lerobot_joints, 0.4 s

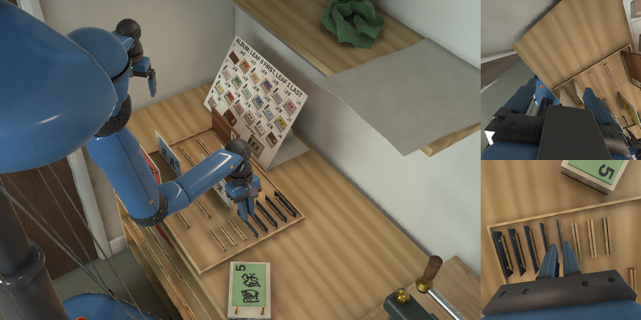R joints 17 4 88 -15 -95 -78, 412 -377 864, -14 -22 -97, -87 49 1, 14. L joints -10 30 80 0 -110 25, 596 125 1025, 0 0 -100, 26 -96 0, 94. Torso joints 806. Base. Camera -505 -810 2136, 62 31 -72, 46 -89 1
{"right_j1.pos": 17.1, "right_j2.pos": 3.6, "right_j3.pos": 87.5, "right_j4.pos": -14.8, "right_j5.pos": -94.8, "right_j6.pos": -78.2, "right_grip.pos": 14, "left_j1.pos": -9.9, "left_j2.pos": 29.8, "left_j3.pos": 80.4, "left_j4.pos": 0.1, "left_j5.pos": -110.0, "left_j6.pos": 25.2, "left_grip.pos": 100, "t1.pos": 806.4, "forward.pos": 0.0, "left.pos": 0.0, "turn_left.pos": 0.0}

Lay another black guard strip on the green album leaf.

{"right_j1.pos": 17.5, "right_j2.pos": 3.6, "right_j3.pos": 86.2, "right_j4.pos": -14.7, "right_j5.pos": -93.2, "right_j6.pos": -78.3, "right_grip.pos": 14, "left_j1.pos": -9.9, "left_j2.pos": 29.8, "left_j3.pos": 80.3, "left_j4.pos": 0.1, "left_j5.pos": -110.0, "left_j6.pos": 25.2, "left_grip.pos": 100, "t1.pos": 806.4, "forward.pos": 0.0, "left.pos": 0.0, "turn_left.pos": 0.0}
